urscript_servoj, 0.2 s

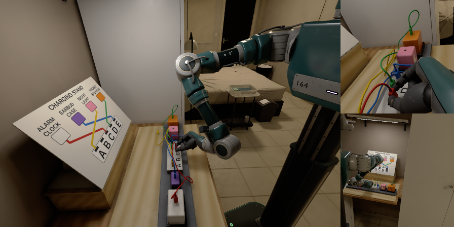R joints 80 20 -138 109 -133 112 54, 456 -203 98, 75 -30 -59, -31 -95 8, 2, tips 15 36 125, 15 62 127, 7 45 64, -10 42 57, -22 41 52. Torso joints 845. Base. Camera 628 282 556, -25 -84 -49, -95 31 -5
servoj([1.4047, 0.3471, -2.4007, 1.9037, -2.3281, 1.9559, 0.9362])
rq_move(249)
set_thumb([0.015, 0.036, 0.125])
set_index([0.015, 0.062, 0.127])
set_middle([0.007, 0.045, 0.064])
set_ring([-0.010, 0.042, 0.057])
set_little([-0.022, 0.041, 0.052])
set_torso([0.845])
set_base([0.000, 0.000, 0.0000])

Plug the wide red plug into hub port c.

servoj([1.4174, 0.3527, -2.3984, 1.8754, -2.3315, 1.9243, 0.9044])
rq_move(255)
set_thumb([0.016, 0.049, 0.121])
set_index([0.017, 0.048, 0.123])
set_ring([-0.010, 0.043, 0.056])
set_little([-0.022, 0.042, 0.051])
set_base([0.000, 0.000, 0.0002])
